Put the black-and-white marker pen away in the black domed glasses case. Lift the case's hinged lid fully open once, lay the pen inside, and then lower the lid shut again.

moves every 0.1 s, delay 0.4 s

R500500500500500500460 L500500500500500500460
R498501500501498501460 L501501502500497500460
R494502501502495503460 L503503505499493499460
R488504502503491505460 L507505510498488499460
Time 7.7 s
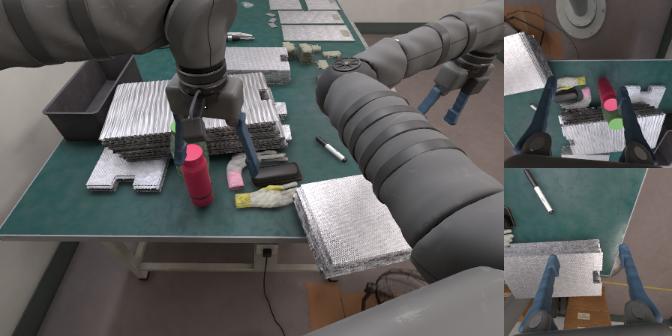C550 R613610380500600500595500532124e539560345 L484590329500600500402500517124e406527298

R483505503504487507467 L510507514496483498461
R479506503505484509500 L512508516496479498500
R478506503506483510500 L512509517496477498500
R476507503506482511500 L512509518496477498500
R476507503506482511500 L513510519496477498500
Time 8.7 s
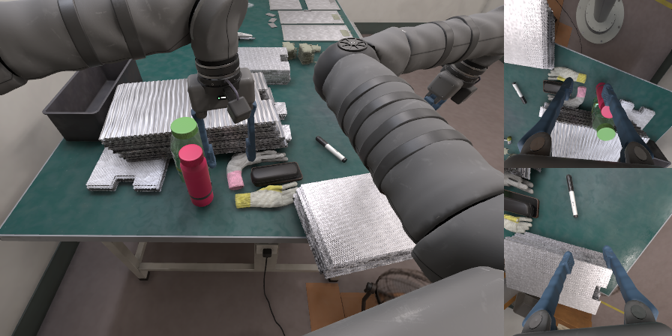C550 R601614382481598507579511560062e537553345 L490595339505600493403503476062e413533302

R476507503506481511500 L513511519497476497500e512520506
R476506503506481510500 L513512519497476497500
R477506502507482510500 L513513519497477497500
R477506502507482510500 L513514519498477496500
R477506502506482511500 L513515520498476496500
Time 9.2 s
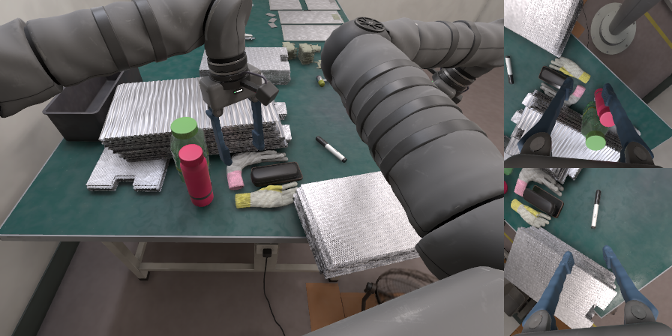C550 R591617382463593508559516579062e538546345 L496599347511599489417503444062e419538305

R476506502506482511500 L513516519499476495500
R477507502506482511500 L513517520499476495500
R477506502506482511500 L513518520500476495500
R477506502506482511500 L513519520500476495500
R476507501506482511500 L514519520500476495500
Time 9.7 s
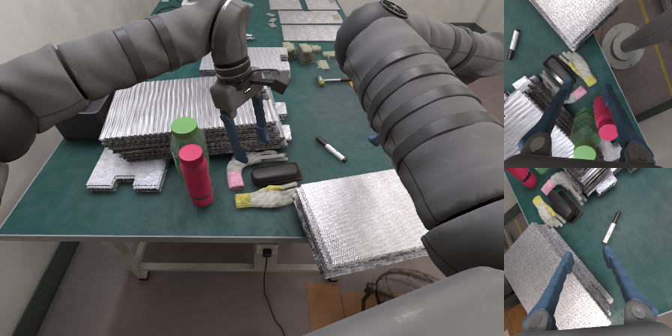C550 R581620383447584504530515594062e544540346 L501606355521597491444504417062e425548307

R475508501507482510500 L513519520500476495500
R470512500507482510500 L513518520499476495500
R463518498506482510500 L513519520499477495500e508525499
R456525496505484509500 L513523520500477495500
R452530494504488507500 L513527520500476495500
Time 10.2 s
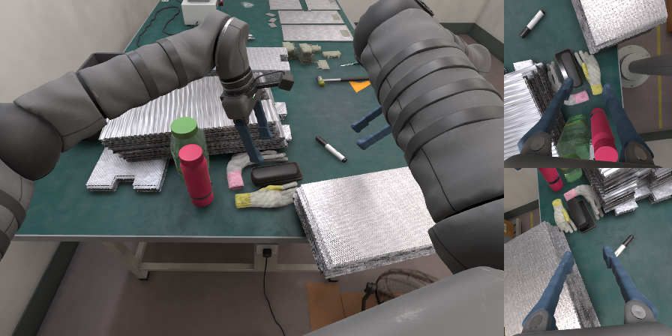C550 R572622384435576496505510599062e549539346 L506612363529596498472506404062e426555308

R451533493503492505500 L512537518500478496500
R454534492 L510547515500482496500
R460531492 L508549510500488497500
R469524494 L505543506
R480516496 L503529503
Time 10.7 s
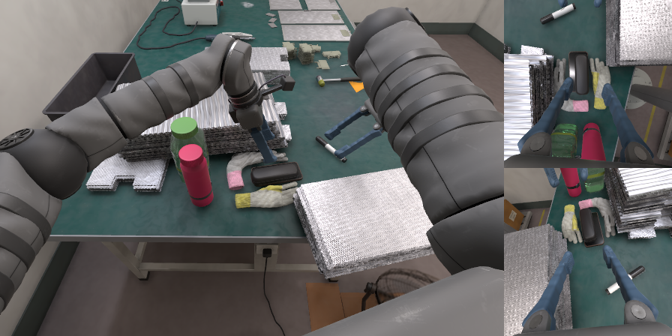C550 R555631383428568486482501598062e548543346 L512622371534594507506505400062e430565307

L501516501
hold
hold
hold
R499501500 L500501500
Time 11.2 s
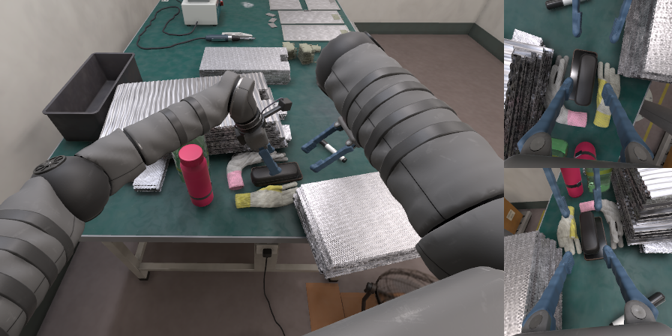C550 R541642380427567485480500598062e537550345 L514639375536593512520505402062e435576305

R494507500 L503507502
R487515501 L505515504
R479523501 L508524506
R474528500 L508530506500499501500
R475526499e480526493 L506529505
R480520498e481523493 L503524503
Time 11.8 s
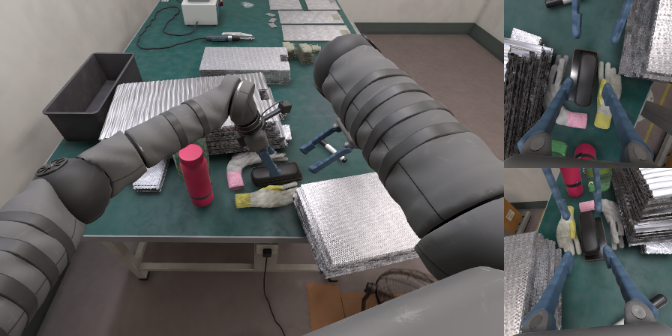C550 R540643380427567485480500598062e536551345 L514640375536593512520505402062e435577305

R487512498e487515495 L501514502501500500500
hold
hold
R500500500500499500468 L500500500500500500468
hold
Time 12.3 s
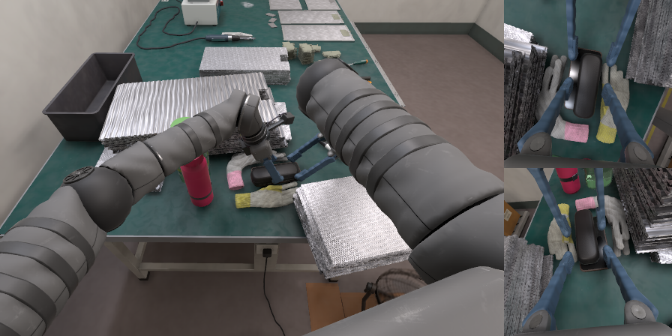C550 R531652380427567485480500598062e530560343 L517651377535593512521505402062e442581304

hold
hold
hold
hold
L500500500501500500500
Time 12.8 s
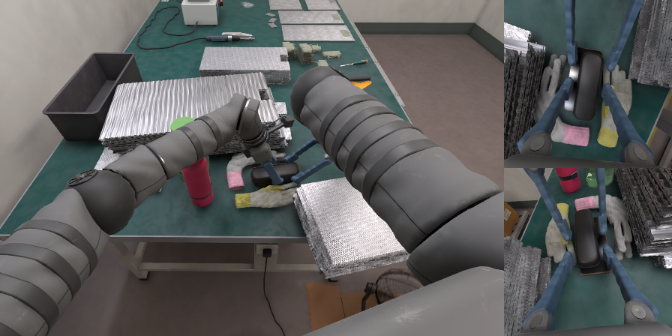C550 R530654380427567484479500598062e528562342 L517652377535593512520505402055e443582304

L500499500506500501500
L500498499512500502500
L500497499516500503500e474512495
L500497498518500504500
L500497498518500504500
L500497499519501504500
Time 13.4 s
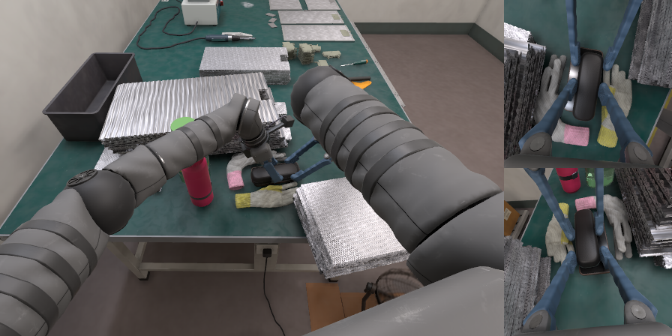C550 R530654380427567484479500598049e528562342 L517652377535593514520507402045e442582304

L500497498518501503500e481503497
L500497498516501503500e484497499
L500498499514501503500e488494501
R500500500500500499510 L500499499512501503500e491494501
L500500499508501502500e494495501
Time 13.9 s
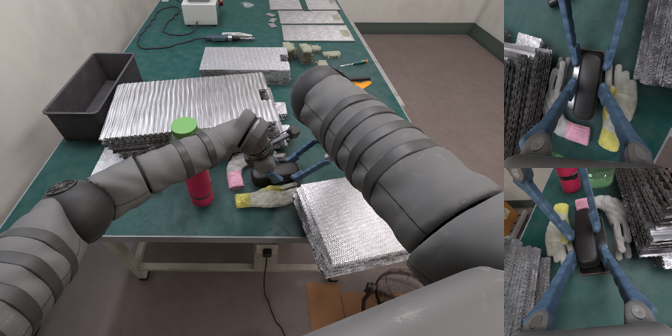C550 R530654380427567485479499598049e528562342 L517651376530589535520530407044e433586302

hold
hold
hold
hold
R500499500499500500507 L500501500501500500500
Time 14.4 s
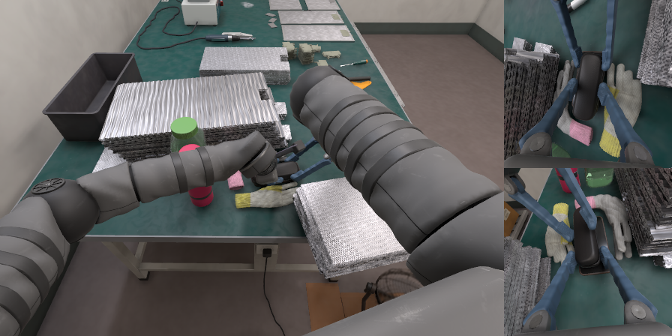C550 R530654380427567485480500598049e528562342 L517649376527581552518549415044e428585302

R496495498495500499500 L500501499503500501500
R493490497491500498508 L500501499506500501500e498497501
R493485495487500498500 L500501498507500502500
R497484494487500498500 L500501498507500502500
R500488492490500498500 L500501499505500501500
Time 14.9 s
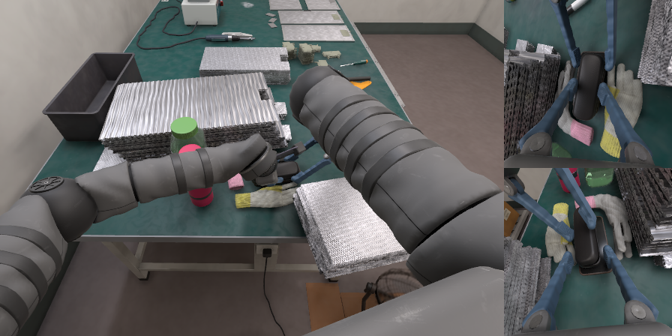C550 R530654380428567485479500598066e528562342 L517649376527580553518550415044e427584302

R501493490
R501498492
hold
hold
hold
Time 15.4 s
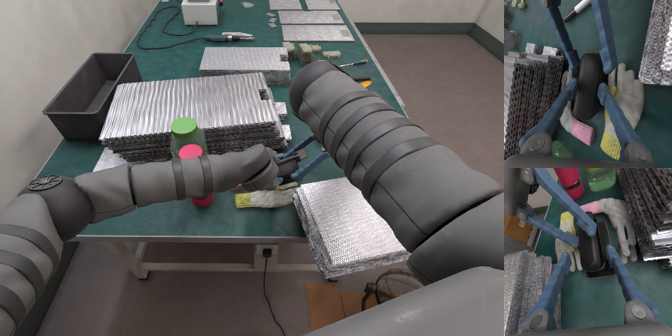C550 R528649378429566475480515597074e527560342 L518649375525575561517558421043e426584302

R500503498500502500500
R500507496500504500500 L500502499500500500513
R501507496
hold
R501504497499501500500
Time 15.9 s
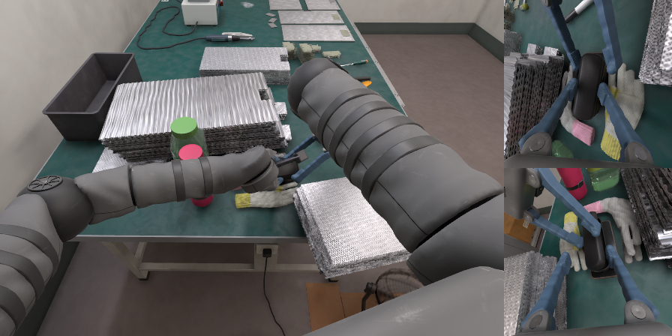C550 R528648376430566474480517596074e526559342 L518649375525575561517559421043e426584302

L500500501499500500500e501495502
L499500502492502499500e501483506
L499500504485504498500e503476509
L499501504479504497500
L500502503477503496500
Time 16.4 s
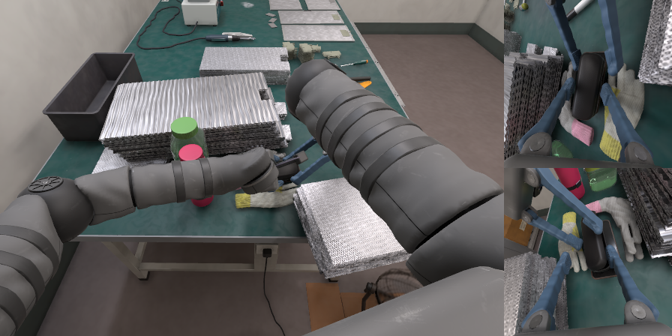C550 R528649375428566477483516597074e526559342 L518649375525575561517559421056e426584302

L501503502476501495500
L500504500476500495500
L501504498476500495500
L502502495476500496500
L503495492476500496500
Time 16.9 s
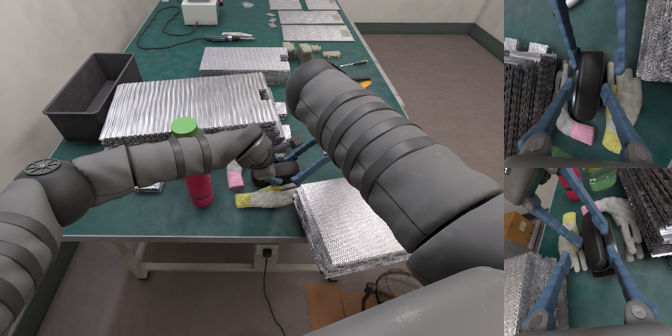C550 R528649375428566477484516597074e526559342 L517650376530586542515539409056e428577304

L503488488477500496500
L503483486484500497500
L503483485491500498500
L503485483
L503488482
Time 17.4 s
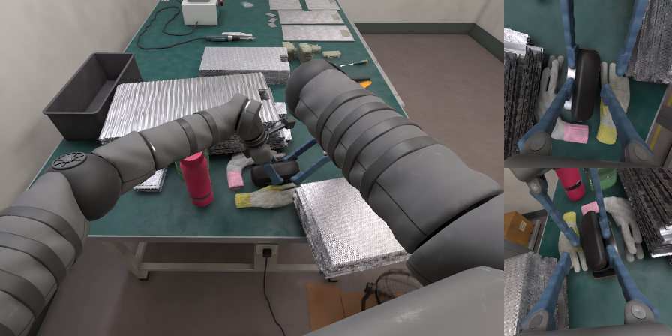C550 R528649375428566477484516597074e526559342 L517650375536593510517505402056e439575306

L503491481
L503494481
L503497482
L502499484
L502501487
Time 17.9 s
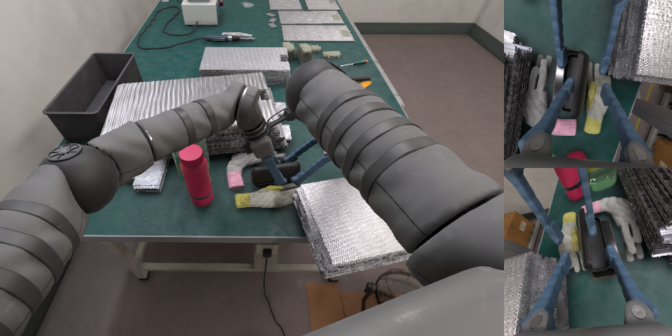C550 R528649375428566477484516597074e526559342 L519644368538593500517493402056e439572307

L502502491
L501502494
hold
hold
hold
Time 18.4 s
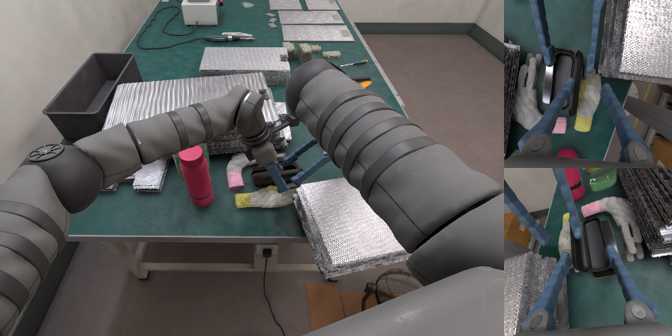C550 R528649375428566477484516597074e526559342 L520643362538593501517494402057e433572306

R508493502500500498500 L499493502
R516483505502499497500 L497484507
R532472511506498494500 L493468512
R544465515510497492471 L486458514500500501500
R553464520512500489500 L472458515501501503500
R554467523511505488500 L459464516502501505500
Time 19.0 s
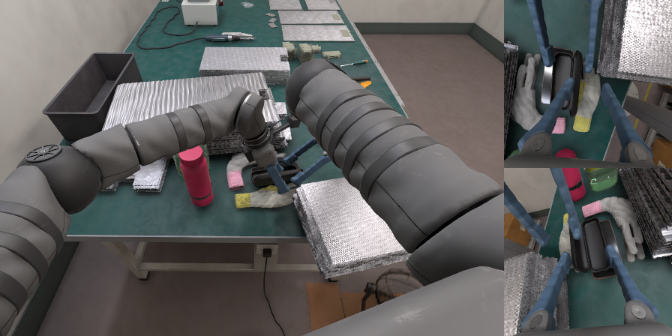C550 R529649374428566477483516597074e526559342 L520643361538593501517494402056e433572306

R544476523508513489500 L449471517502501506500
R533487521504519491500 L445475517502500507500
R522496518501522493500 L446477517502500506500
R515501516499524493500 L449479516502500506500
R512503516498525494500 L458484513502500505500
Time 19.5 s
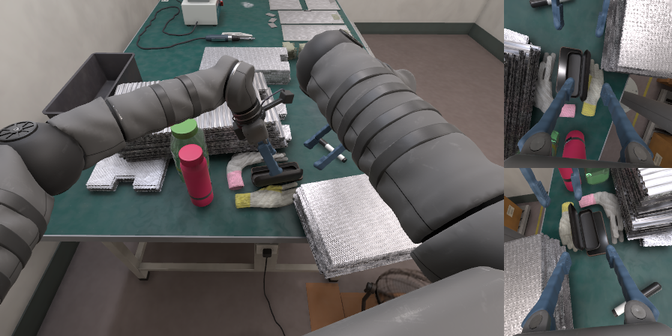C550 R546636381437576486484506599074e529548343 L512628366535594501517495402056e429561308

R511503515498525494500 L468488509501500504500
R511503515498525495500e485515494 L481493505
R511504515498525495500e485515494 L491496503
R511504515498525495500 L497499501
R511504515498525495500
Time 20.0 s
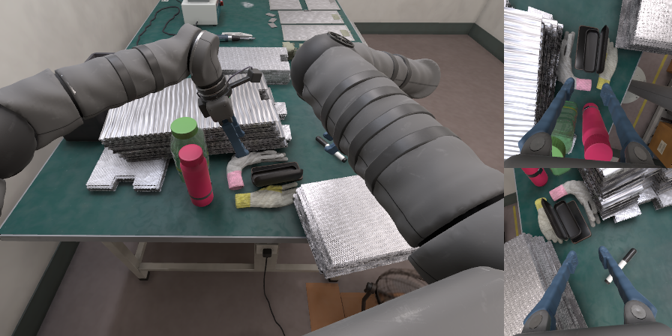C550 R556633389445583505515504599045e526551342 L490619373527596504517499401056e419552306

R511504515498525495500
R511504515498525494500
R512504514498525494500
R512503514498525494500
R511504514498524495500
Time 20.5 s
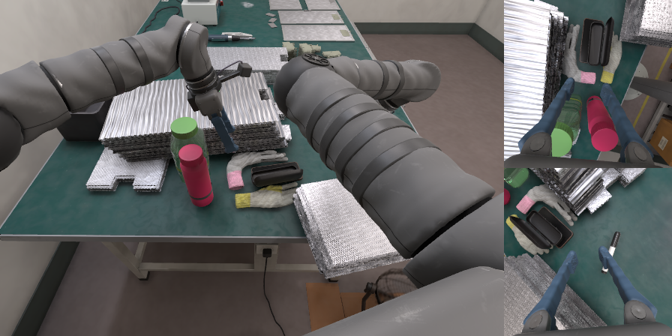C550 R561635395456588520549505587045e520557340 L486617374526597504517500401056e418550306

R510507513499523495500
R508514510499517497500
R505520506500511498500
R503518503500505499500
hold
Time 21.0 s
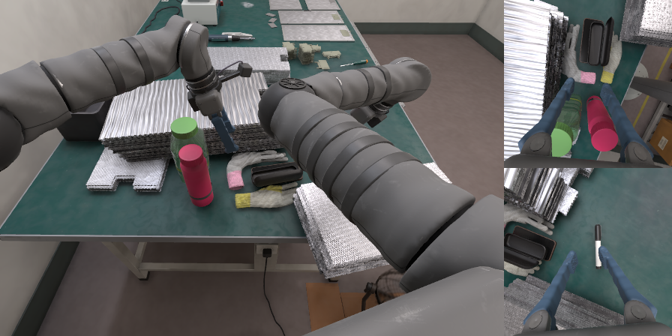C550 R565636401473591530577502564045e514565336 L486617374525597504517500401056e418550306

hold
hold
hold
R500509503500498500500
R500518507500496500500
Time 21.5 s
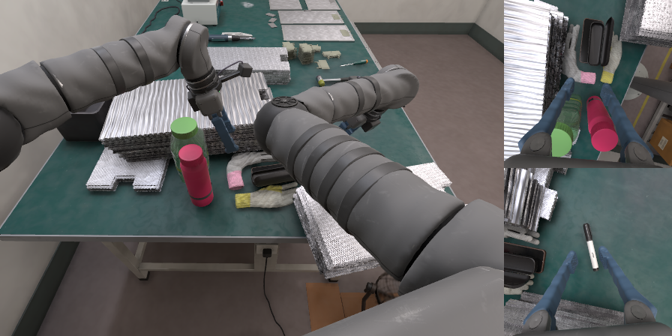C550 R568642404480592533586500551045e513571334 L486617374525597504517500401056e418550306

R500529510500495500500
R499535511500495500500
R499534508500496500500
R500527504
R500517501
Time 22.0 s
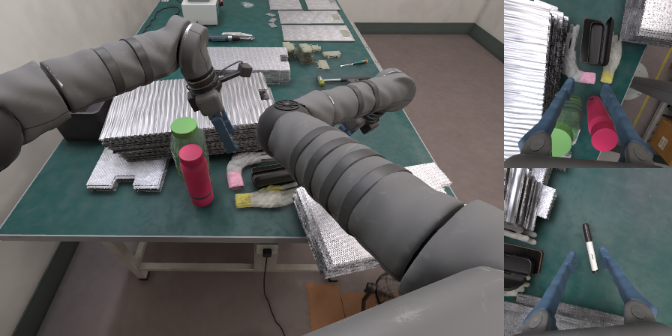C550 R568646405480592532585500553045e514573334 L486617374526597504517500401056e418550306

hold
hold
R500500500500500500460
R500500500500500500460
R500500500500500500460
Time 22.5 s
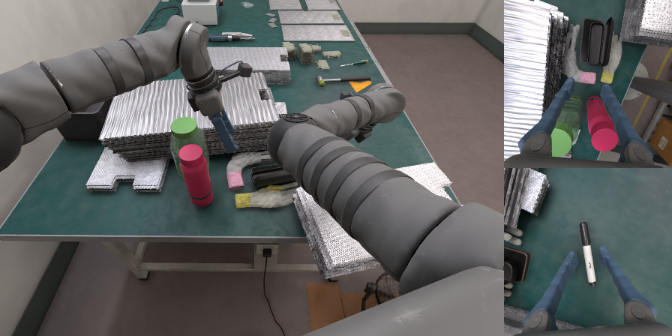C550 R567657407478593531582500557045e519580334 L486617374526597504517500401056e418550306

hold
R500500500500500500460
hold
R500498500
R499488499e496490502
R497475499500498500500
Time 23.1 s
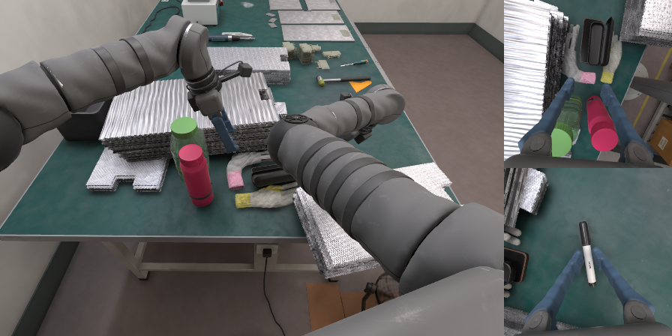C550 R567657407478592531582500557015e519580334 L486617374526597504517500401056e418550306

R492459496500495500500
R487447494500491500500
R483440492500489500500
R481437491499488500500
R480436490499487500500e486452500
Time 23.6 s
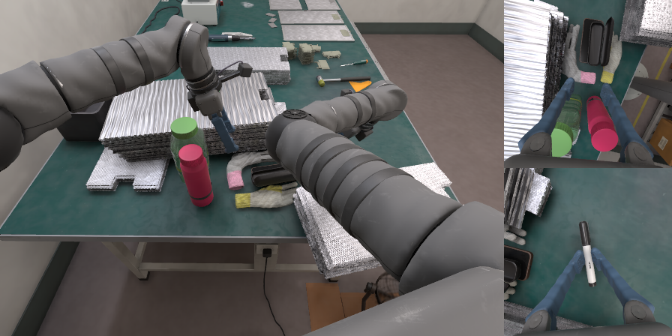C550 R567653407478592531582500557014e518578335 L486617374526597504517500401056e418550306

R477437489499485500500
R473447487499482500500
R468459484499479500500
R466474483499477500500
R464486482499476500500
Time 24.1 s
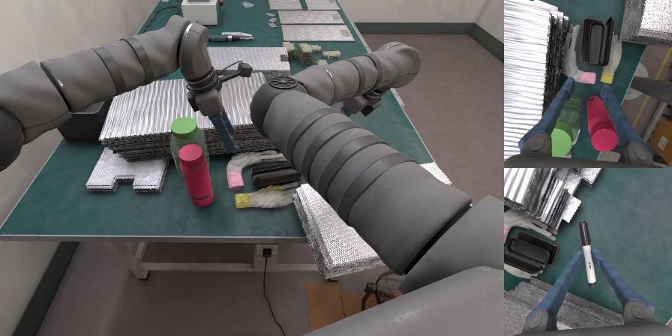C550 R560628404474592528572499570014e511563335 L486617374526597504517500401056e418550306

R464494482499475500500
R464499482499475500500
R465500482500476500500e489472489
R464503482500476500500e494458489
R464509482500476500500e498454490
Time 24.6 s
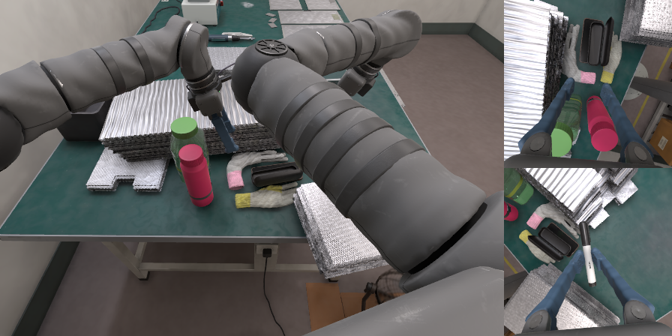C550 R547614397467593518548499588014e505548332 L486617374525597504517500401056e418550306

R464518482499476500500e500464492
R467534483499478500500e499486496
R471547485500481500500e499504500
R474555486500482500500e498516502
R475554487500484500500e497520503
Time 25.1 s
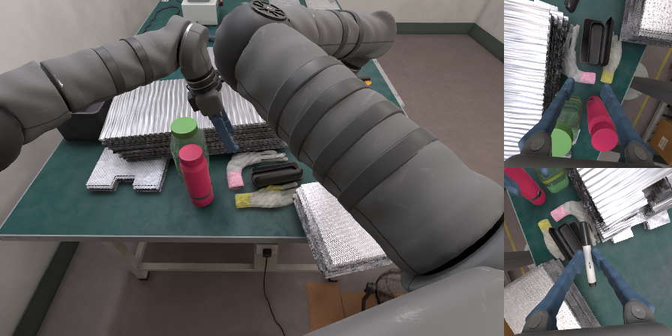C550 R532616389463593506515500599014e501536327 L486617374525597504517500401056e418550306

R479544489500486500500e497517502
R483530491500489500500e498511500
R489517494501493500500e498505500
hold
hold
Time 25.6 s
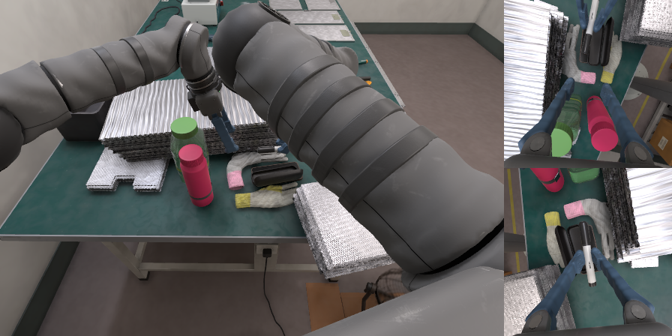C550 R520635383463593495487501599014e501536327 L486617374525597504517500401056e418550306

hold
hold
R502506495499499500500
R503513490499498499500
R505522485e500508501
R505526485500498499500
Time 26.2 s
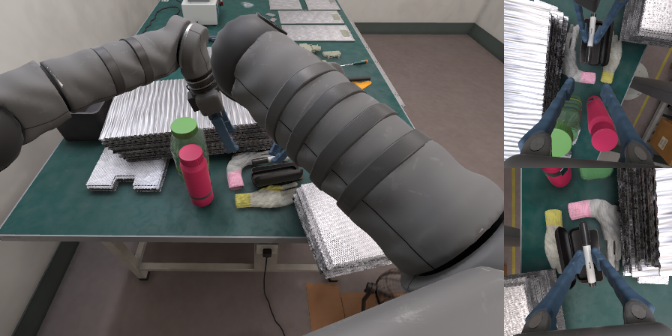C550 R516641381463593492479500598014e500538327 L486617374526597504517500401056e418550306

R504525489
R502521494500499500510
R500513498500499500505
R500507499
hold
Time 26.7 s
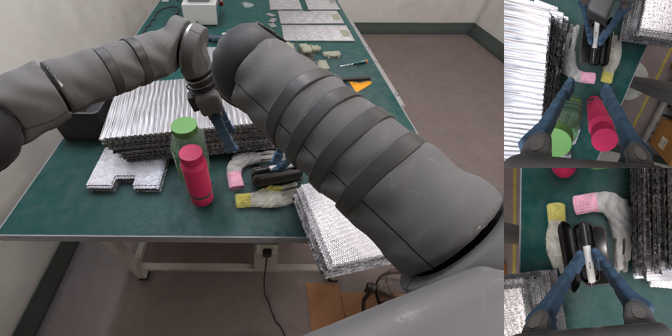C550 R518648377464593491477501597014e500541327 L486617374526597504517500401056e418550306

R500500500
R500492500
R499481501500500500519
R498469502e499473495
R495463503e501466495
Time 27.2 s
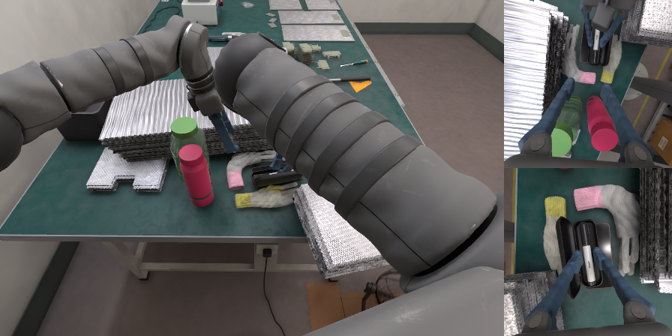C550 R518652376464593490476501597021e500544328 L486617374526597504517500401056e418550306

R493466503500501500500e502467495
R492473503e502474495
R494484502
R497492501
hold
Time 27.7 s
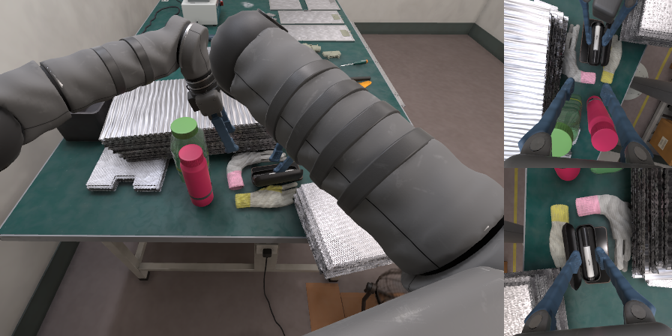C550 R517641377464593491476500597038e500534326 L486617374526597504517500401056e418550306

hold
hold
R503499490500500500490e502490498
R505498480500501500500e503481496
R508500471e505475495
